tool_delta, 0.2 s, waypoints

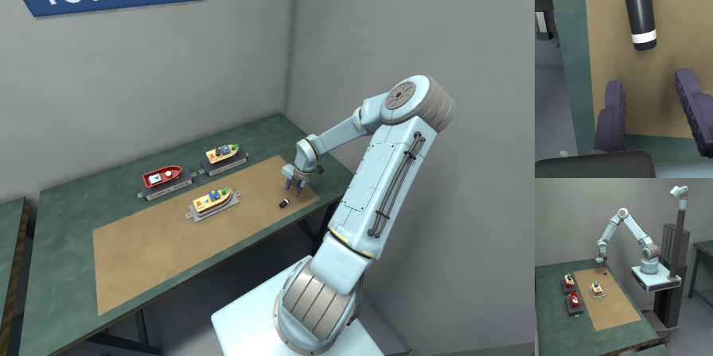R 110 654 516, -15 98 -15, -71 0 70, 38. Base. Camera 714, 0 74 67, 100 0 0

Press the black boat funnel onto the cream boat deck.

R509503509500516500496 B500500500
